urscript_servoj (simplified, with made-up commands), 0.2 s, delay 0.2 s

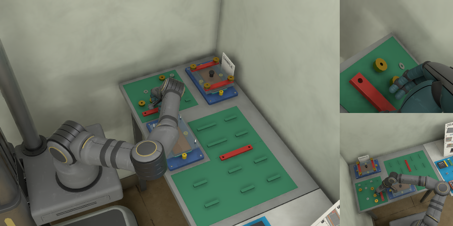R joints 50 79 87 115 -57 51 -40, 397 196 827, 0 2 -100, -6 100 2, 30, tips 13 18 105, 18 61 106, 4 60 106. Torso joints 476. Base. Camera 89 -765 1923, 23 62 -75, 94 -35 0
servoj([0.8764, 1.3721, 1.5190, 2.0029, -1.0014, 0.8878, -0.6924])
rq_move(160)
set_thumb([0.013, 0.018, 0.105])
set_index([0.018, 0.061, 0.106])
set_middle([0.004, 0.060, 0.106])
set_torso([0.476])
set_base([0.000, 0.000, 0.0000])

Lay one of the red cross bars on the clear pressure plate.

servoj([0.8727, 1.4017, 1.4898, 2.0051, -1.0381, 0.8669, -0.6914])
rq_move(159)
